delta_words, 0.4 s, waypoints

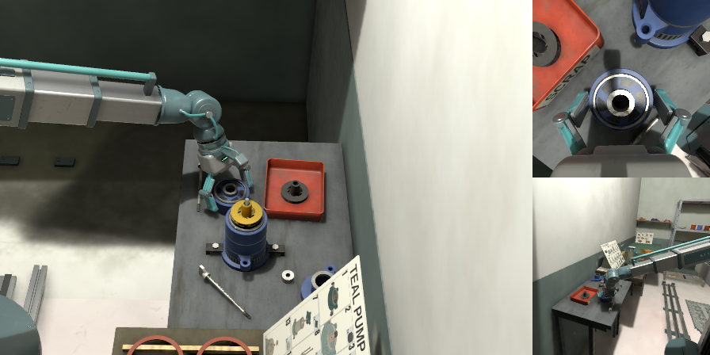R -29 1276 1112, 29 91 -30, -71 0 -70, 96. Base. Camera 1252, 3 73 68, 100 -4 0

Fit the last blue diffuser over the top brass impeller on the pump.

R right 0 close 49
